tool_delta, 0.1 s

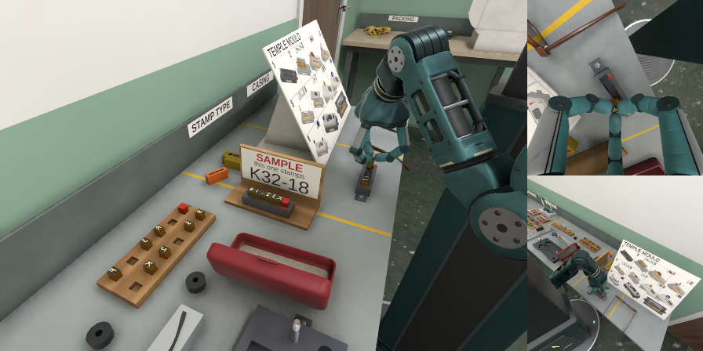R 232 337 522, 3 100 -3, 8 -3 -100, 11, tips 0 -14 136, 11 6 135, -13 7 136. Base. Camera 395, 0 59 81, 100 0 0

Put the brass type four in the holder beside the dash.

R499500513501500500489t500506496i493495494m509495494 B500500500
